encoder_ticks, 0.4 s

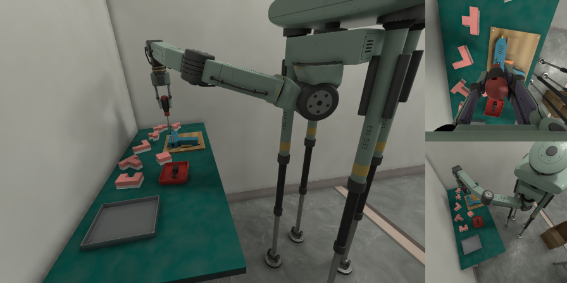R joints 44 108 89 57 75 101 13, 411 -612 216, 0 0 -100, -91 42 0, 31. Torso joints 604. Base. Camera 828 260 414, -57 -72 -41, -76 65 -7
2543,3278,3058,2694,2904,3195,2198,31,604,0,0,2048

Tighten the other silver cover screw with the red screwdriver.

2547,3299,3098,2692,2866,3176,1556,23,604,0,0,2048
